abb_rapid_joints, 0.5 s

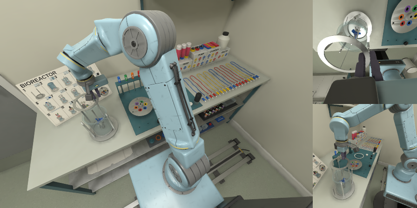R joints -7 26 29 97 -33 71 12, 499 234 276, 1 1 -100, 15 -99 -1, 11. Torso joints 529. Base. Camera 8 151 711, 56 -28 -78, -45 -90 0
MoveAbsJ [-7.1,25.5,29.0,96.9,-33.4,71.0,11.8], vmax, fine, tool0;
g_MoveTo 10.9;
Set_torso [528.6];
Set_base [0.0,0.0,0.0];

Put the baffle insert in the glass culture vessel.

MoveAbsJ [-7.1,25.9,28.9,97.4,-33.2,69.9,12.4], vmax, fine, tool0;
g_MoveTo 0.0;
Set_base [0.0,0.1,0.0];
